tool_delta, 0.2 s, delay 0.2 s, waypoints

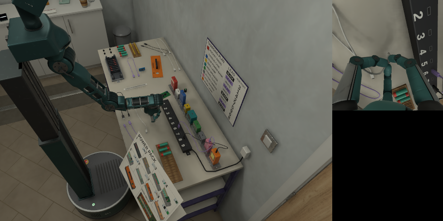R -62 1247 974, 15 98 8, 84 -9 -54, 2, tips 0 -9 136, 9 5 153, -7 4 137. Base. Camera 1298, 1 77 64, 100 -1 0

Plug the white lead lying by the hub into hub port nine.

R500500500500500500498t500512490i490494494m516491485 B500500500
